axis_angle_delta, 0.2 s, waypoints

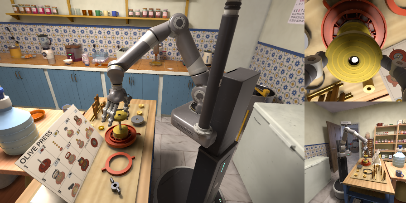R 376 384 214, 0 2 -100, -27 96 2, 83, tips 0 -57 176, 30 101 174, 0 50 178, -30 95 176. Base. Camera -355 738 758, 66 -56 -49, -63 -77 3

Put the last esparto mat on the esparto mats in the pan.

position: 0.0 0.0 -2.1; gripper: 6.8; thumb: 0.0 1.1 -0.1; index: 0.0 0.0 0.0; middle: 0.0 -1.6 -0.2; ring: 0.0 0.1 0.0
base: 0.0 0.0 0.0
